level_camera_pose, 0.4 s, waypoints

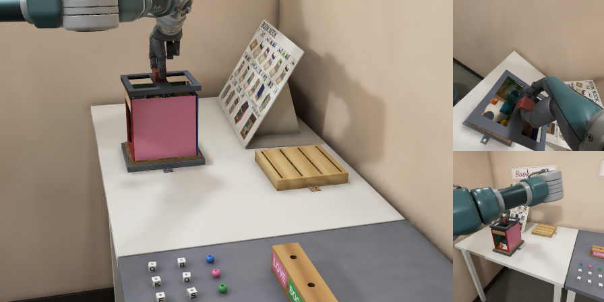R -160 431 1475, -1 100 1, -27 -1 96, 22, tips 15 29 124, 24 66 125, 7 67 125, -10 43 56, -22 41 51. Base. Camera 1462, 0 40 92, 100 -1 0
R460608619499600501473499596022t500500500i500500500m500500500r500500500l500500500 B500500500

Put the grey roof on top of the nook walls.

R461609621496600496476503597007t503525491i498486496m499487495
